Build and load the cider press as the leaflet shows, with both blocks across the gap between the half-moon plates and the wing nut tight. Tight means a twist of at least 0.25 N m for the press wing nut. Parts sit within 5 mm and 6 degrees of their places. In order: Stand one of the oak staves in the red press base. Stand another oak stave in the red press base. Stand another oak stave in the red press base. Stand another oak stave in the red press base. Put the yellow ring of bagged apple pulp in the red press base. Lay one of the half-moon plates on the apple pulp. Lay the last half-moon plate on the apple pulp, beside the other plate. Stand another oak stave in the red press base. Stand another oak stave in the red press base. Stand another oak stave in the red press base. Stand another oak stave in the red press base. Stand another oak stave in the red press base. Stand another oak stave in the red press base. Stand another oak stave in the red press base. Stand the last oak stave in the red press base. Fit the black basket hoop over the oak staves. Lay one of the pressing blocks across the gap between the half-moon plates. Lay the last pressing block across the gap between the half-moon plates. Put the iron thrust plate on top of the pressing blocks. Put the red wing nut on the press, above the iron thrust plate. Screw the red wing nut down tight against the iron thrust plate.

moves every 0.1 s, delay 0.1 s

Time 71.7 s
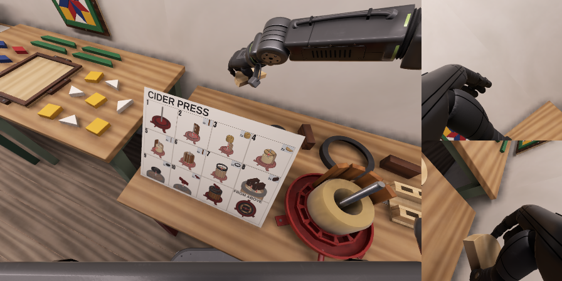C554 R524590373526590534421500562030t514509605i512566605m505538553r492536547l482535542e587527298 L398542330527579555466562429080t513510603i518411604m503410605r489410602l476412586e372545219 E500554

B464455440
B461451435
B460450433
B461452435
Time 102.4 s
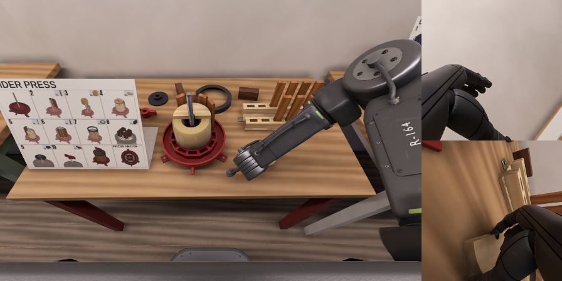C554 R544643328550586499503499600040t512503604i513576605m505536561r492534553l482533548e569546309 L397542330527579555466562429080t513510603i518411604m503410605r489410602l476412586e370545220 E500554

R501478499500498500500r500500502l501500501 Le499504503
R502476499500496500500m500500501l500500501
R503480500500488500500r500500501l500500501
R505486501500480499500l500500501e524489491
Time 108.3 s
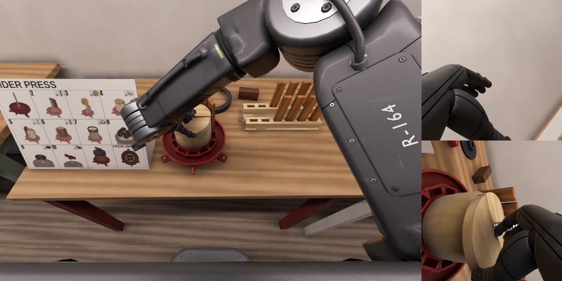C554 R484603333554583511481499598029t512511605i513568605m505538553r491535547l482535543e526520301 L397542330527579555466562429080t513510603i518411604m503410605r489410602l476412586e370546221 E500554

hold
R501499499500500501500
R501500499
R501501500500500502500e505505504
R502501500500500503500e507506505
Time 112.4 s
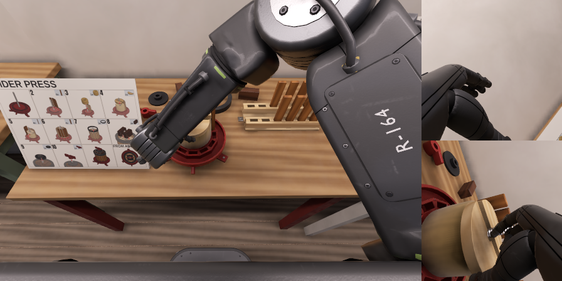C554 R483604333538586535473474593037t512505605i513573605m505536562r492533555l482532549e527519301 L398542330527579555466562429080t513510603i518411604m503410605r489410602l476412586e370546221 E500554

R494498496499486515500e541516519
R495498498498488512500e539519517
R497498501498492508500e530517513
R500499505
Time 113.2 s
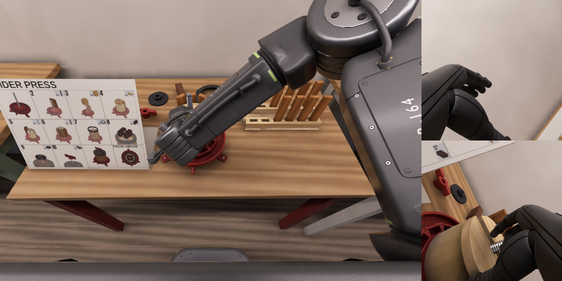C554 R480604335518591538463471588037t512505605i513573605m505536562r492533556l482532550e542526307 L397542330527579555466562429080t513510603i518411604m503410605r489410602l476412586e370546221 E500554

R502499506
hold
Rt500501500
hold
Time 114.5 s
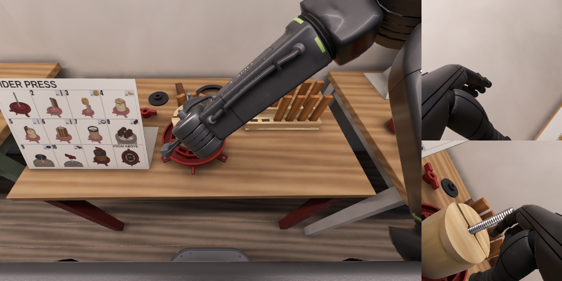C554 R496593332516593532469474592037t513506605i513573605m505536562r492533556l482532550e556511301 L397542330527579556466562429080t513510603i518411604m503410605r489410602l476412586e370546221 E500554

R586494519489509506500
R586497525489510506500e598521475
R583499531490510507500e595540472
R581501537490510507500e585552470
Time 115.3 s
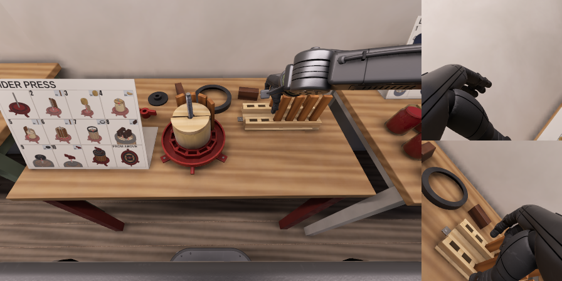C554 R550594356504600505494496600037t512506605i513573605m505536562r492533556l482532550e606530284 L397541330527579556466562429080t513510603i518411604m503410605r489410602l476412586e370546221 E500554

R555505549494507505500
R542506542496505504500
R526509528
R514511515
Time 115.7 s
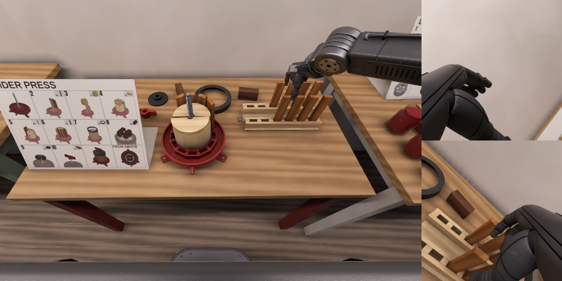C554 R563596368499600499499501600037t512506605i513573605m505536562r492533556l482532550e607534284 L397542330527579555466562429080t513510603i518411604m503410605r489410602l476412586e370546221 E500554

R505509506
hold
hold
hold
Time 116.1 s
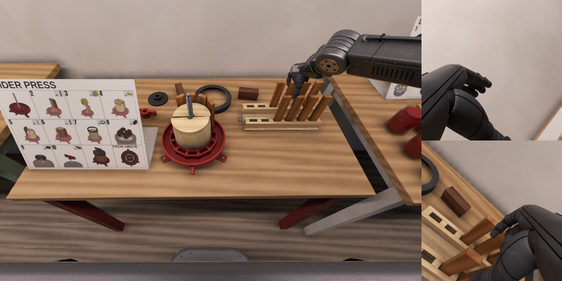C554 R565599370500600500499500600037t512506605i513573605m505536562r492533556l482532550e606535285 L397542330527579555466562429080t513510603i518411604m503410605r489410602l476412586e370546221 E500554

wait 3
Rt500498500i500502500m500500504
Rt500493500i502508501m499502518
Rt500488499i505512500m499520535
Rt500487498i505510499m500547536
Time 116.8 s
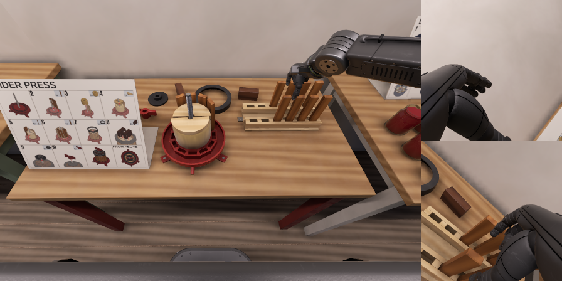C554 R565599370500600500499500600044t512501605i514579606m505536575r492533556l482532550e606535286 L397542330527579555466562429080t513510603i518411604m503410605r489410602l476412586e370546221 E500554

Rt500490498i505508498m501545522
Rt500495499m501532506
Rm500514500
hold
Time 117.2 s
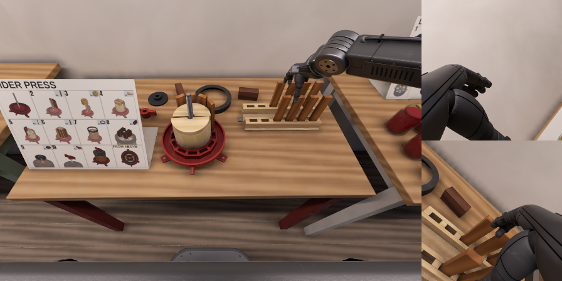C554 R565599370500600500499500600081t512490603i520589604m505586605r492533556l482532550e606535286 L397542330527579555466562429080t513510603i518411604m503410605r489410602l476412586e370546221 E500554

hold
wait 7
Rt500506501i500496501m500498500
Rt500513501i500489501m500492500
Rt500516501i500485501m500487500
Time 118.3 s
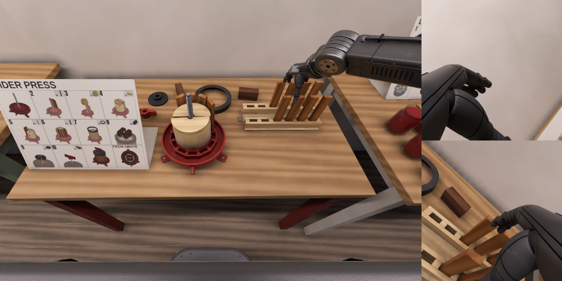C554 R565599370500600500499500600077t512496604i520584605m505586605r492533556l482532550e606535286 L397542330527579555466562429080t513510603i518411604m503410605r489410602l476412586e370546221 E500554

Rt500514500i500488500m500488500
Rt500513500i500488500m500488500
Rt500513500i500488500m500488500
Rt500506500i500488500m500488500
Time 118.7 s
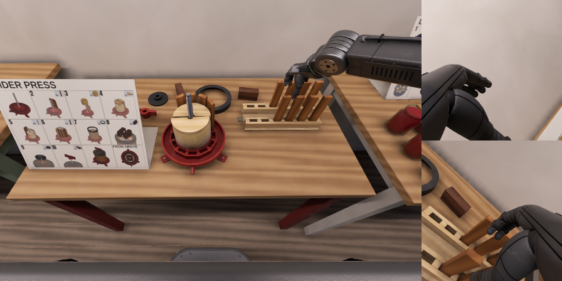C554 R565599370500600500499500600047t512511604i520569605m505572605r492533556l482532550e606535286 L397542330527579555466562429080t513510603i518411604m503410605r489410602l476412586e370546221 E500554

Rt500504500i500495500m501490500
Rt500503500i500496500m501495500
Rm500497500
Rt501500500m500499500
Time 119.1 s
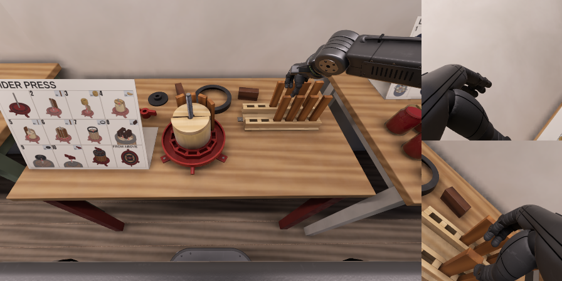C554 R565599370500600500499500600030t512518604i520560605m506561605r492533556l482532550e606535286 L397542330527579555466562429080t513510603i518411604m503410605r489410602l476412586e370546221 E500554

Rt501505499i499496499m500496499r500500499
Rt500499500i500499500m499500500r500501500
Rt500504500i500498500m500498500
Rt500500501i500502501m500501501
Ri500502500
Rm500501500
Rr500499500
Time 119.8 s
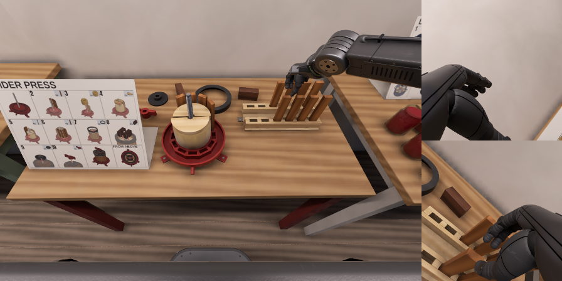C554 R565599370500600500499500600027t513520605i520559605m505559605r492534556l482532550e606535286 L397542330527579555466562429080t513510603i518411604m503410605r489410602l476412586e370546221 E500554

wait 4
R501500499
R500509500
R500521500t500503500i500499500m500498500
R499528500t500506500i500495500m500495500
R500528500t500506500e495509507
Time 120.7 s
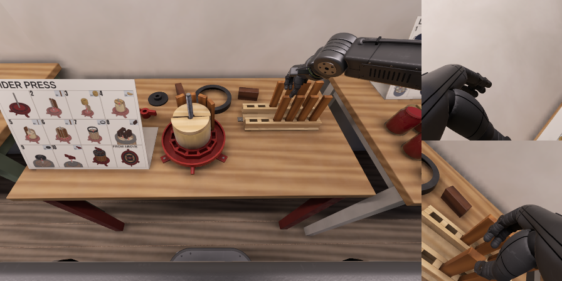C554 R565603370500600500499500600024t513521605i520559605m505558605r492533556l482532550e606538287 L397542330527579555466562429080t513510603i518411604m503410605r489410602l476412586e370546221 E500554

R500519499501501500500t500506500i500495500m500495500
Rt500506500i500495500m500495500
Rt500506500i500495500m500495500
R500501499500500500500t500506500i500495500m500495500
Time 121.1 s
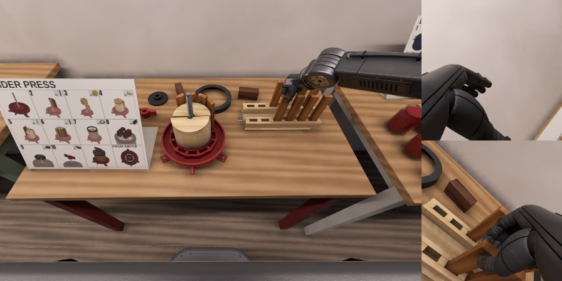C554 R564608370500600500500500600010t513529605i520552605m505551606r492533556l482532550e605538288 L397541330527579555466562429080t513510603i518411604m503410605r489410602l476412586e370546221 E500554

Rt500502499i500498500m500499500
Rt500507497i499498499m500498498
R501500499t501512495i499496498m500496497r500500498l500501498
Rt501515495i499495498m500494497l501500498
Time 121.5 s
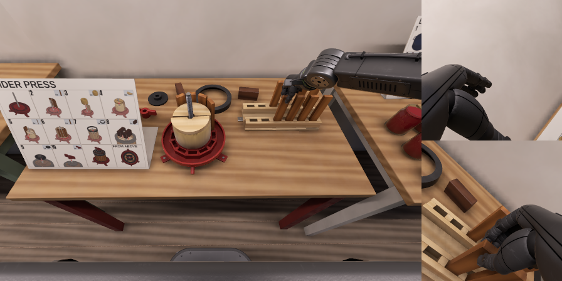C554 R564608370500600500500500600009t513530605i520551605m505551605r492533555l482533550e605539288 L397541330527579555466562429080t513510603i518411604m503410605r489410602l476412586e370546221 E500554

Rt501513496i499494498r500500497l501500498
Rl501500498
R501496499r500500498
R500486499r500500498l500500498
R500477499
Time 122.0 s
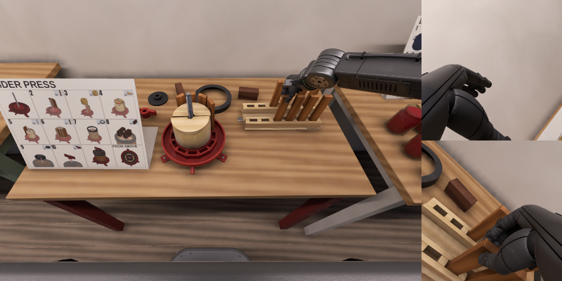C554 R564608370500600500500500600008t513531605i520551605m506551605r492533552l483533546e605538288 L397541330527579555466562429080t513510603i518411604m503410605r489410602l476412586e370546221 E500554

R499469499r500500498l500500498
R494470501500499500500
R481476506500497500500r500501498l500501499
R464484510500493500500e478489518
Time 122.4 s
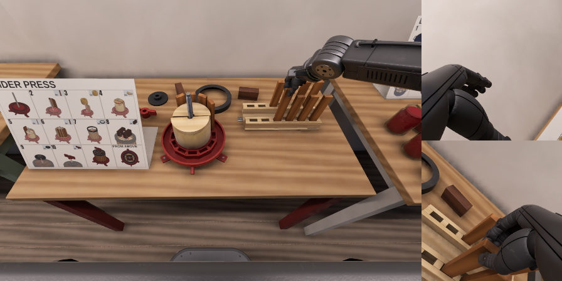C554 R563599371500600500499500600008t513531605i520551605m506551605r492533550l482533544e605535287 L397541330527579555466562429080t513510603i518411604m503410605r489410602l476412586e370546221 E500554

R444487514500487500500
R429488515500481500500
R419488514500477500500r500501499l500501499
R414489511500475500500e451501531
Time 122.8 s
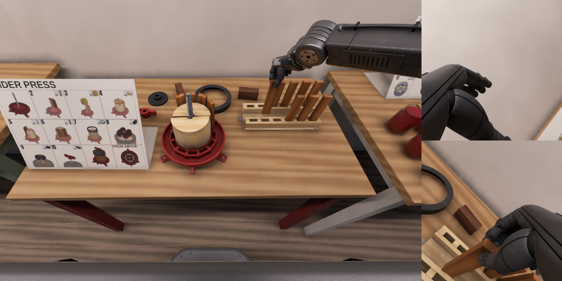C554 R545595375500600500484500599008t513531605i520551605m506551605r492534549l482534544e593533296 L397541330527579555466562429080t513510603i518411604m503410605r489410602l476412586e370546221 E500554

R412489507501475500500e448502529
R411490503501474500500e446504526
R411490499501474501500r499501499e445507523
R411491494501474501500e444510520
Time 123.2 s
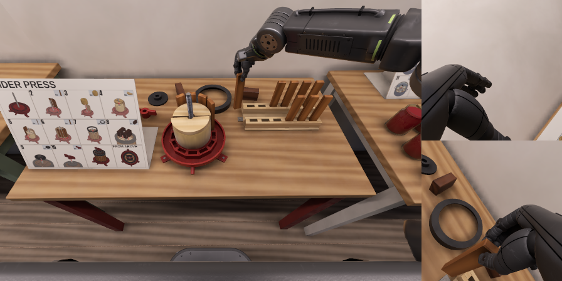C554 R512591378501600500453501588008t513531605i520551605m506551605r492535548l482535543e576534305 L397541330527579555466562429080t513510603i518411604m503410605r489410602l476412586e370546220 E500554

R412492489501474501500e443513517
R413494484500474501500e441514513
R414495478500474501500e441514509
R419498471500475501500e445513505
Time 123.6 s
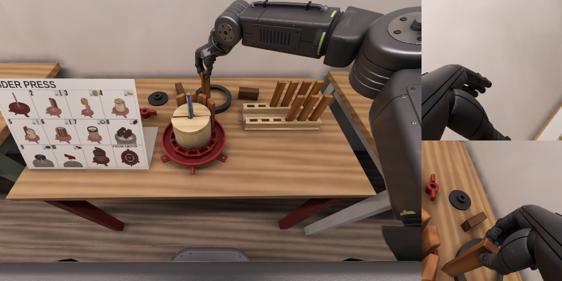C554 R487589375501600499432501574008t513531605i520551605m506551605r491536547l482535543e557537310 L397541330527579555466562429080t513510603i518411604m503410605r489410602l476412586e370546220 E500554

R430500465501478501500e456510502
R448504462501482501500e472506500
R471508463501487501500
R492511468500491501500
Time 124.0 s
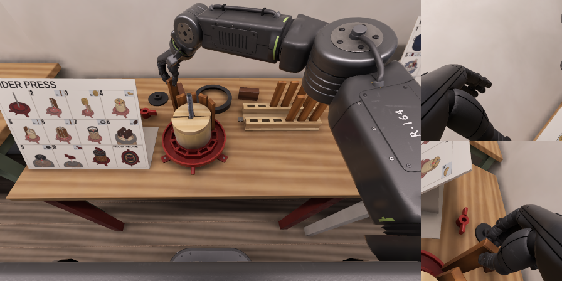C554 R465590365501600500417501555008t513531605i520551605m506551605r491536547l482535543e547539311 L397542330527579555466562429080t513510603i518411604m503410605r489410602l476412586e370546220 E500554

R508513475
R514511483
R512507490
hold
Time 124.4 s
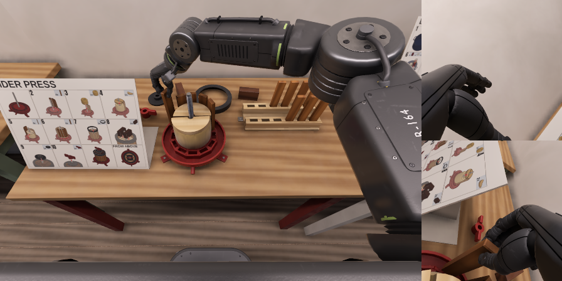C554 R466594357500600500413500550008t513531605i520551605m506551605r491536547l482535543e552539311 L397541330527579555466562429080t513510603i518411604m503410605r489410602l476412586e370546221 E500554

hold
hold
hold
hold
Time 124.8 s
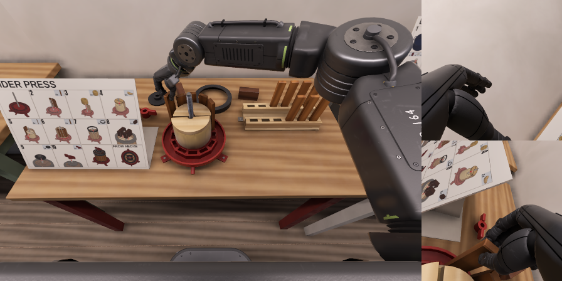C554 R467594357500600500413500550008t513531605i520551605m506551605r491536547l482535543e553539311 L397541330527579555466562429080t513510603i518411604m503410605r489410602l476412586e370546221 E500554

hold
R502499498
R503499496
R504500496500501500500t502512496m499493498
R503501496
R502503497
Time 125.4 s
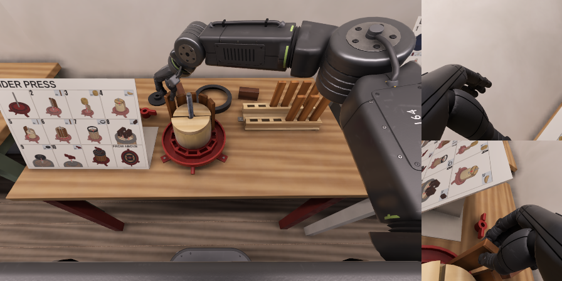C554 R467594356500600500414500550008t513531605i520551605m506551605r491536547l482535543e554539311 L397541330527579555466562429080t513510603i518411604m503410605r489410602l476412586e370546221 E500554

R501505498
R501506499
R502506499
R502507500
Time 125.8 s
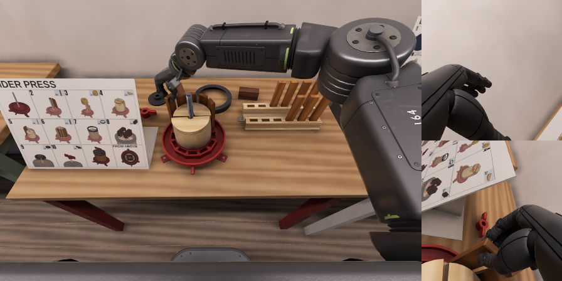C554 R467596356500600500414500551007t514531605i520551605m505550605r491536547l482535543e554540311 L397541330527579555466562429080t513510603i518411604m503410605r489410602l476412586e370546221 E500554

R501499499
hold
hold
hold
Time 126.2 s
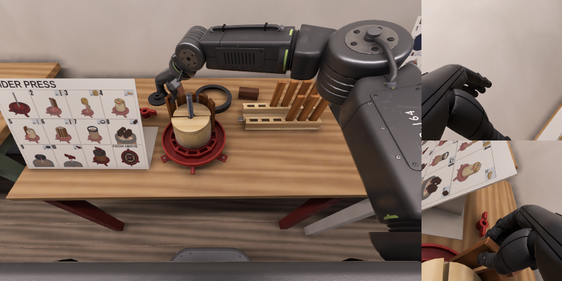C554 R467596356500600500414500551007t514530605i520551605m505550606r491536547l482535543e554540311 L397541330527579555466562429080t513510603i518411604m503410605r489410602l476412586e370546221 E500554

hold
hold
R502496499t499512496m499494497
R501494499
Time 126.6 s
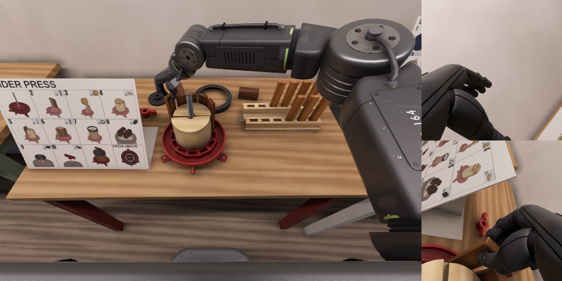C554 R467596356500600500414500551007t514530605i520551605m505550605r491536547l482535543e554540311 L397541330527579555466562429080t513510603i518411604m503410605r489410602l476412586e370546221 E500554

R501494499
hold
hold
hold
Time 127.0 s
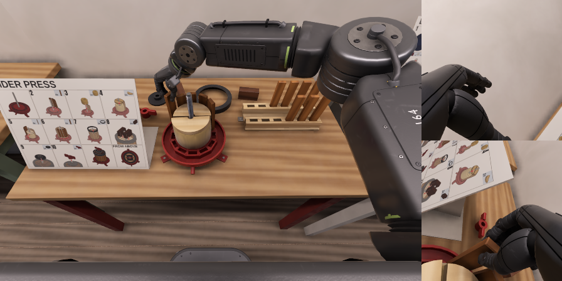C554 R467594356500600500414500551007t513530605i520551605m504550605r491536547l482535543e554539311 L397541330527579555466562429080t513510603i518411604m503410605r489410602l476412586e370546221 E500554

hold
R501500499500499501500
R501501500500497501500
R502502500500496500500
R502503500500496500500
R501504500500497500500
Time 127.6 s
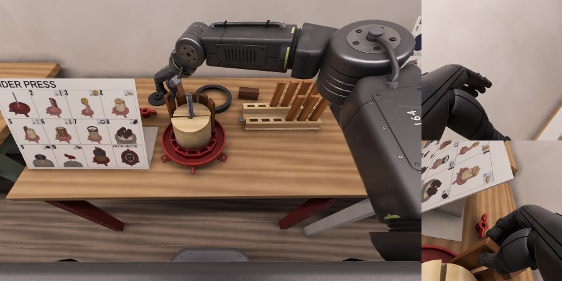C554 R467595356500600500412500548007t513530605i520551605m504550605r491536547l482535543e554541311 L397541330527579555466562429080t513510603i518411604m503410605r489410602l476412586e370546221 E500554

R501504500
R501505499
R501505499
R501506498
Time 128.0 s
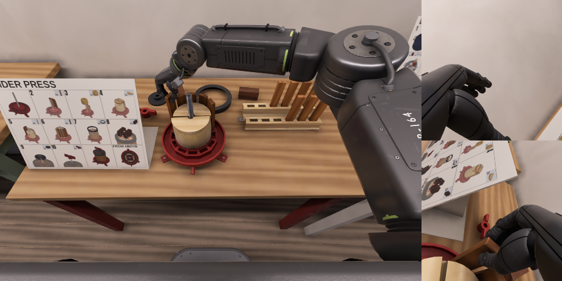C554 R467597356500600499411500546007t513530605i520551605m504550605r491536547l482535543e554542311 L397541330527579555466562429080t513510603i518411604m503410605r489410602l476412586e370546221 E500554

R502506498501500501500
R502506498t499512496m500495498
R503506498
R503506498501500501500
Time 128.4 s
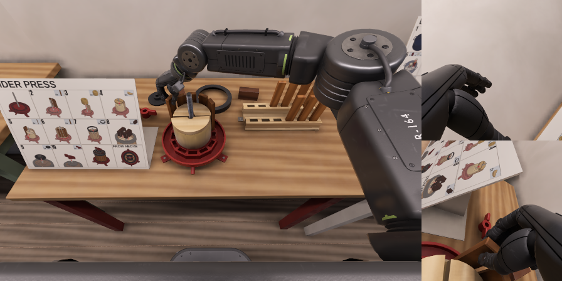C554 R467599356499600500411499546008t513531605i520551605m504550605r491536547l482535543e554543311 L397541330527579555466562429080t513510603i518411604m503410605r489410602l476412586e370546221 E500554

R502507498
R502506498
R501506499
R501504499
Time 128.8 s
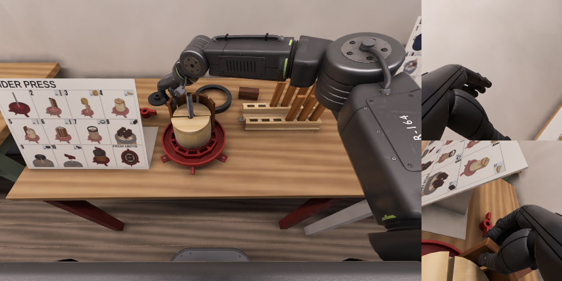C554 R468601356498600501411498546008t513531605i520551605m504551605r491536547l482535543e555545311 L397541330527579555466562429080t513510603i518411604m503410605r489410602l476412586e370546221 E500554

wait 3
Rt500506498i500497499m500497499
Rt501500500i500499500m500499500
R501499499t500499500i500501500m500501500
Rt500499500i500502500m500502500
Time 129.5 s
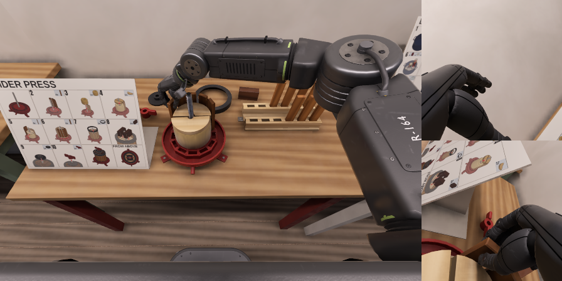C554 R468602356498600501411498546011t513529605i520552605m505552606r491536547l482535543e555545311 L397541330527579555466562429080t513510603i518411604m503410605r489410602l476412586e370546221 E500554

Rt500498500i500503500m500503500
Rt500498500i500503500m500503500
Rt500491500i500508500m500508500r500500501l500500501
Ri500506500m500506500r500498505l500498505
Rl500499504
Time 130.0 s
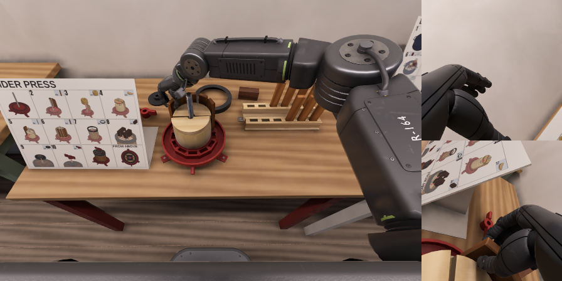C554 R468602356498600501411498546022t513523605i520558605m505558606r491535548l482535544e555545311 L397541330527579555466562429080t513510603i518411604m503410605r489410602l476412586e370546221 E500554

Rm501501500r500499502l500500502
Rr500500502l500500501
Rr501499502l500500501
hold
Rr500500502l501500501
Rr500501502l501499502
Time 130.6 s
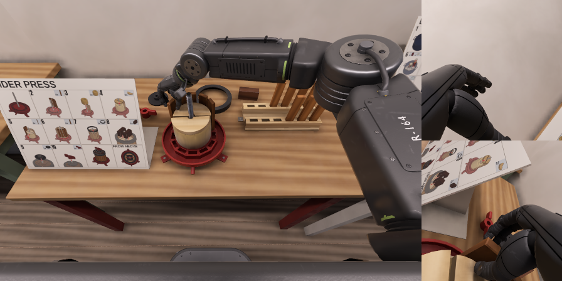C554 R468602356498600501411498546028t513519605i520560605m506560606r492533555l482533549e555545311 L397541330527579555466562429080t513510603i518411604m503410605r489410602l476412586e370546221 E500554

hold
R501494499
R501486499
R504477499i500499500m500499500e501486499
R508472501500501500500
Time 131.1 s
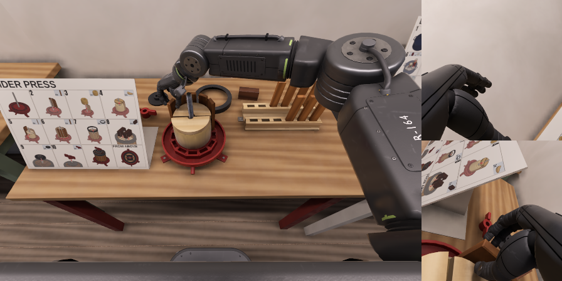C554 R468599356498600501411498546028t513519605i520560605m506560606r492534555l482533550e555543311 L397541330527579555466562429080t513510603i518411604m503410605r489410602l476412586e370546220 E500554

R520471505500505500500
R536475511500510500500
R554481517500516500500
R567487523500521500500e542486490
